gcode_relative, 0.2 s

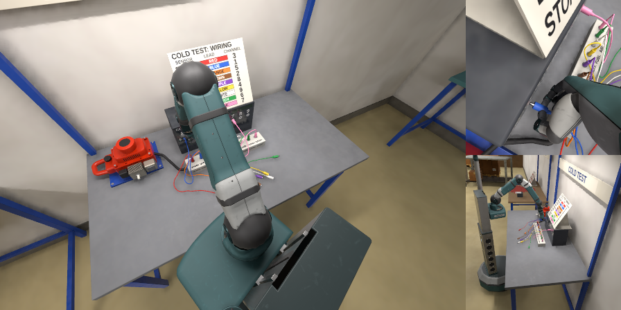R 602 -146 119, 47 47 -75, -28 -73 -63, 1, tips 17 35 106, 19 57 107, 7 45 62. Base. Head -46 54. Camera -9 121 849, 42 -42 -80, -71 -70 0

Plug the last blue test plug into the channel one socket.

G91 G1 X0.2 Y0.6 Z0.2 A0.0 B0.0 C0.0 S0.0
